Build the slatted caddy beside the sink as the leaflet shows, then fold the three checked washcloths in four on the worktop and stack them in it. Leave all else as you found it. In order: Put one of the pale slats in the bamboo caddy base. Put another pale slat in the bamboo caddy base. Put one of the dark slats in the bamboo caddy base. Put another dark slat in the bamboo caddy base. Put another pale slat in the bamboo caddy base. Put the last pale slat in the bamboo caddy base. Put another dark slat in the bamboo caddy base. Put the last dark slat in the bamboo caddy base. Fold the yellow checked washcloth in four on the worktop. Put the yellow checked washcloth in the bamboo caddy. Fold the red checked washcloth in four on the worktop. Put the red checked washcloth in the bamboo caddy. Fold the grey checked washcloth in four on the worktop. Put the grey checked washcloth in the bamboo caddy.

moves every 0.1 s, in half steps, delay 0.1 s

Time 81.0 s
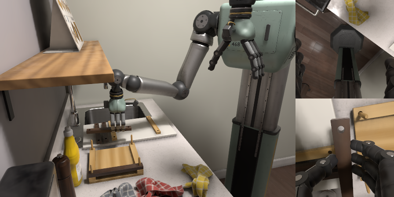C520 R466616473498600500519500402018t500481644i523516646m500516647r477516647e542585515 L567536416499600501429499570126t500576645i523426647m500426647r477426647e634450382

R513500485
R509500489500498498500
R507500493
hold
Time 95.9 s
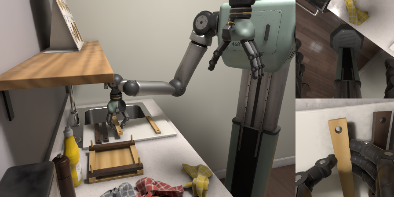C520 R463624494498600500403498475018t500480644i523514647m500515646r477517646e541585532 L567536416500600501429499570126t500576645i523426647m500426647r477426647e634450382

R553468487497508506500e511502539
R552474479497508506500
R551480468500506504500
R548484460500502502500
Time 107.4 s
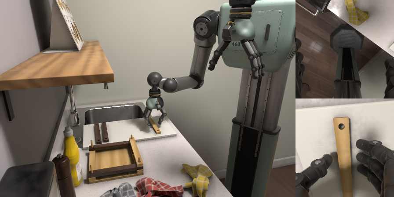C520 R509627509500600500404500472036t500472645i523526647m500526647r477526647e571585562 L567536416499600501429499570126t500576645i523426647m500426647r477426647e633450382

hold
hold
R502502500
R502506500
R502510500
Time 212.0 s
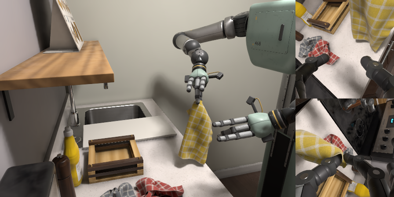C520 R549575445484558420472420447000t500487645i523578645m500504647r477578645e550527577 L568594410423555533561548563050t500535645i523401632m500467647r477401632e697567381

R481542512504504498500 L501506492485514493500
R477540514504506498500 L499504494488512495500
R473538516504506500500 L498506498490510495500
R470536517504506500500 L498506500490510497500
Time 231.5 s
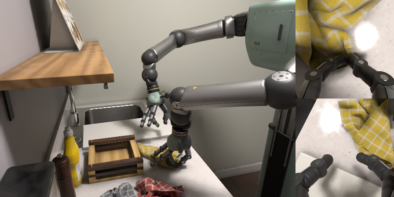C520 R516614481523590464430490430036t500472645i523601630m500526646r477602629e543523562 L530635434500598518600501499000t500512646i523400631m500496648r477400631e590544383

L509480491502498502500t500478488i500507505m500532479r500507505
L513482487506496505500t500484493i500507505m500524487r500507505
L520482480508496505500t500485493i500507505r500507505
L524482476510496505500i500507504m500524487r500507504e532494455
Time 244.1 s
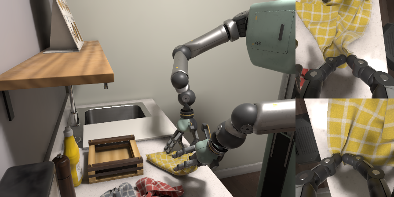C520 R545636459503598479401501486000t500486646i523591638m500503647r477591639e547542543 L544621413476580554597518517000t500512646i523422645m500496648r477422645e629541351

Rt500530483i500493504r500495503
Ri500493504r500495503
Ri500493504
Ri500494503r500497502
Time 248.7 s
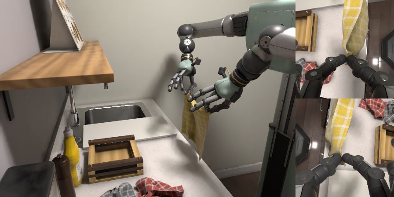C520 R545577485494581442414466461000t500486646i523577645m500503647r477577645e563516599 L557576432459582541591534524000t500512646i523422645m500496648r477422645e631527345

hold
hold
hold
hold
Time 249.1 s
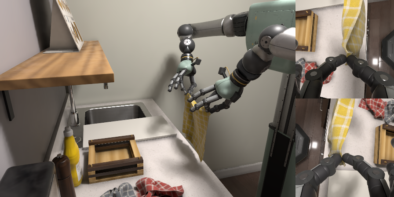C520 R545577485494581442414466461000t500486646i523577645m500503647r477577645e563516599 L557576432459582541591534524000t500512646i523422645m500496648r477422645e631527345

hold
hold
hold
hold
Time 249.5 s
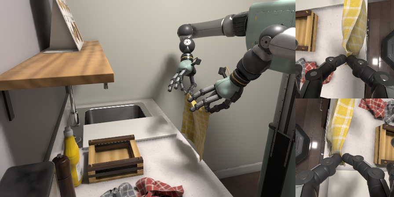C520 R545577485494581442414466461000t500486646i523577645m500503647r477577645e563516599 L557576432459582541591534524000t500512646i523422645m500496648r477422645e631527345

hold
hold
hold
hold
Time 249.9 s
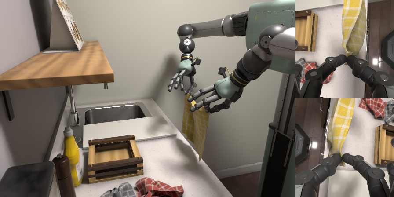C520 R545577485494581442414466461000t500486646i523577645m500503647r477577645e563516599 L557576432459582541591534524000t500512646i523422645m500496648r477422645e631527345

hold
hold
hold
hold
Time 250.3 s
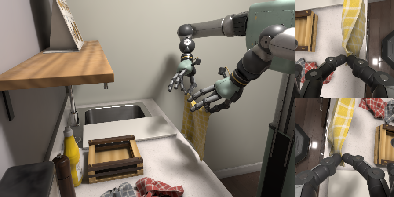C520 R545577485494581442414466461000t500486646i523577645m500503647r477577645e563516599 L557576432459582541591534524000t500512646i523422645m500496648r477422645e631527345

hold
hold
hold
hold
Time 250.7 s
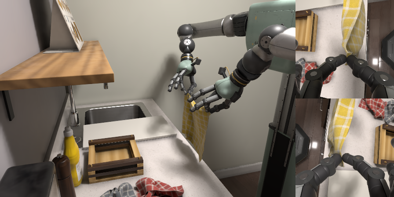C520 R545577485494581442414466461000t500486646i523577645m500503647r477577645e563516599 L557576432459582541591534524000t500512646i523422645m500496648r477422645e631527345

hold
hold
hold
hold
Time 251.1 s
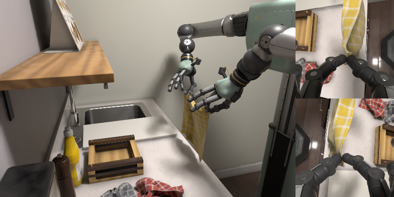C520 R545577485494581442414466461000t500486646i523577645m500503647r477577645e563516599 L557576432459582541591534524000t500512646i523422645m500496648r477422645e631527345

hold
hold
hold
hold
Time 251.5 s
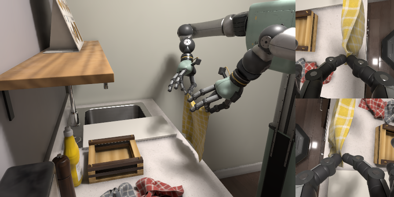C520 R545577485494581442414466461000t500486646i523577645m500503647r477577645e563516599 L557576432459582541591534524000t500512646i523422645m500496648r477422645e631527345

hold
hold
hold
hold
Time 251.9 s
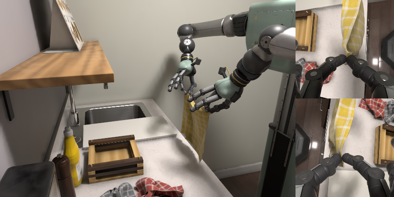C520 R545577485494581442414466461000t500486646i523577645m500503647r477577645e563516599 L557576432459582541591534524000t500512646i523422645m500496648r477422645e631527345

hold
hold
hold
hold
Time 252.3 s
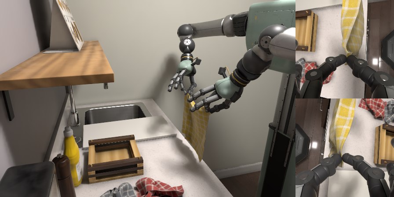C520 R545577485494581442414466461000t500486646i523577645m500503647r477577645e563516599 L557576432459582541591534524000t500512646i523422645m500496648r477422645e631527345

hold
hold
hold
hold
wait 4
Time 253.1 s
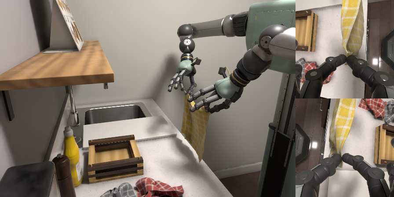C520 R545577485494581442414466461000t500486646i523577645m500503647r477577645e563516599 L557576432459582541591534524000t500512646i523422645m500496648r477422645e631527345

hold
hold
hold
hold
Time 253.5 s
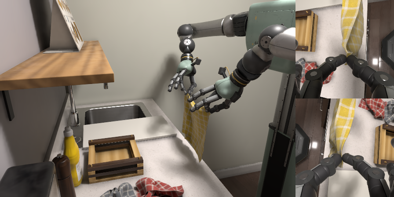C520 R545577485494581442414466461000t500486646i523577645m500503647r477577645e563516599 L557576432459582541591534524000t500512646i523422645m500496648r477422645e631527345

hold
hold
hold
hold
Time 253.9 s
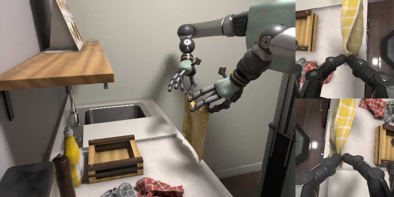C520 R545577485494581442414466461000t500486646i523577645m500503647r477577645e563516599 L557576432459582541591534524000t500512646i523422645m500496648r477422645e631527345

hold
hold
hold
R506500501 L506500501
R512504503500498500500 L512504503
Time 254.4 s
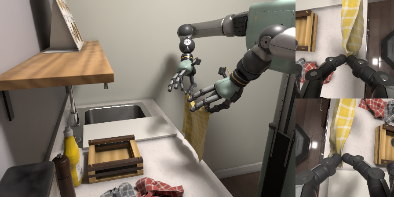C520 R545577485494581442414466461000t500486646i523577645m500503647r477577645e563516599 L557576432459582541591534524000t500512646i523422645m500496648r477422645e631527345

R520510506500498498500 L520508504500500498500
R526514506 L528512504500500496500
R526518506502500496500 L528518504500500496500
R524524504502500496500 L526526504500500496500
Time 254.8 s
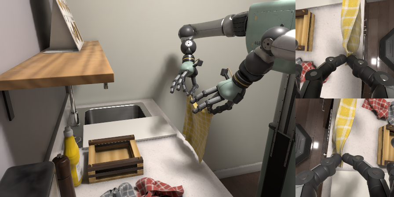C520 R548579486495582442414467460000t500486646i523577645m500503647r477577645e564517600 L561578433460582541591532524000t500512646i523422645m500496648r477422645e632527345

R518532504502500496500 L518532502498500496500
R510538501504500496500e493510491 L510536501498500496500
R504540500 L502538502498500496500
R500540500504502498500 L500540500498500496500
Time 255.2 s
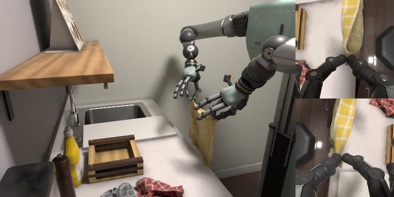C520 R552587486498583445413471459000t500486646i523577645m500503647r477577645e563520599 L564586433463584540593529524000t500512646i523422645m500496648r477422645e634531345

R498540500504502498500 L498540500498498496500
R494536497 L496538500
R486534497502500500500 L488532497
R480528494 L482528494498500500500
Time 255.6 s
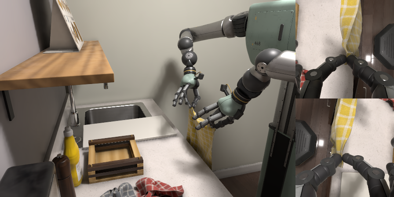C520 R551595486498584446413472459000t500486646i523577645m500503647r477577645e562523597 L563594433465585539593527525000t500512646i523422645m500496648r477422645e634535347

R475524492502502502500 L473526492496500502500
R469522491502502504500 L469522491e483508509
R467520491502500504500 L466520493498498504500e483506509
R466520493501500506500 L466520493498498504500
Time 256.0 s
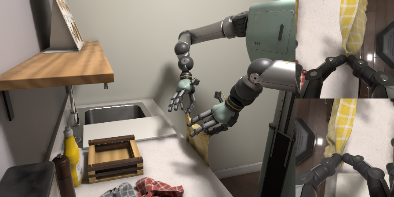C520 R545601484497585448413472460000t500486646i523577645m500503647r477577645e560526594 L558600432465586538593528524000t500512646i523422645m500496648r477422645e631537348

R467520491 L467520491498500504500
R467520491500502504500 L467518491498500504500
R467518491500502504500 L467518491496498504500
R467518491499502506500 L467520491
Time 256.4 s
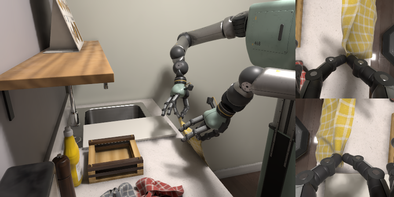C520 R537606482494585448414470460000t500486646i523577645m500503647r477577645e558528591 L550605430463585536592530524000t500512646i523422645m500496648r477422645e629539350

R465520491e488504481 L465520491498500504500
R467520491500500504500 L466520493498500504500
R465518491501500506500 L467518491498500504500
R467516491 L465516491498500504500
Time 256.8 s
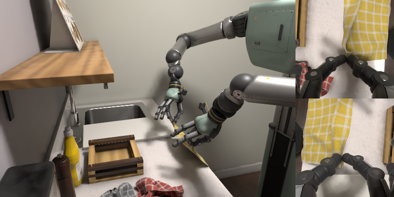C520 R528611480491585448415467460000t500486646i523577645m500503647r477577645e556530586 L541610427461585534591533524000t500512646i523422645m500496648r477422645e624542353

R465514491500502504500 L465514491498498504500
R465512491498500504500 L465512491498498504500
R463510491498500504500 L463508491497500506500
R461506490497500506500 L461506490
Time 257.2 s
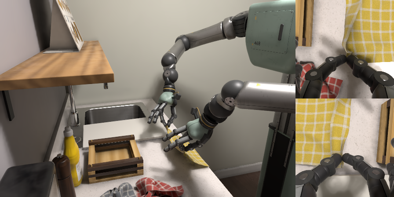C520 R521614478489585448415465460000t500486646i523577645m500503647r477577645e554531583 L534614425459585533591535524000t500512646i523422645m500496648r477422645e622544355

R463506489 L461508490500500504500
R463508491500502504500 L461508488499500506500
R461508490499502506500 L463508491
R461508490498500504500 L463506491498500504500e475498514
